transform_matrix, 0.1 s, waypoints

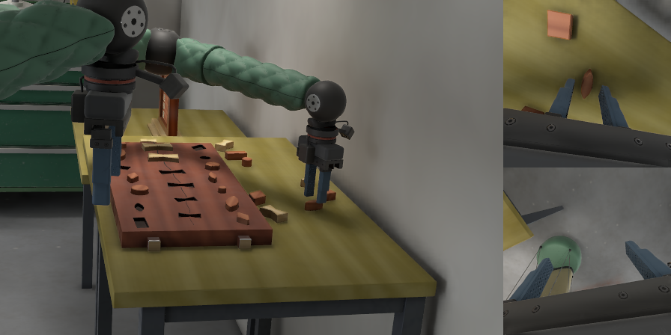R 493 -465 233, 0 0 -100, 0 -100 0, 110. L 870 232 2, -1 0 -100, 46 -89 0, 38. Base. Camera 605 -1499 568, 7 96 -28, 100 -5 8
right matrix: 1.000 0.000 0.001 0.493 0.000 -1.000 0.001 -0.465 0.001 -0.001 -1.000 0.233; gripper: 0.110
left matrix: 0.889 0.458 -0.007 0.870 0.458 -0.889 0.000 0.232 -0.006 -0.003 -1.000 0.002; gripper: 0.038
base: 0.000 0.000 0.000

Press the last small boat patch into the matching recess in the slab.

right matrix: 1.000 0.000 -0.001 0.493 0.000 -1.000 -0.001 -0.466 -0.001 0.001 -1.000 0.233
left matrix: 0.889 0.458 -0.006 0.870 0.458 -0.889 0.000 0.232 -0.005 -0.003 -1.000 -0.009
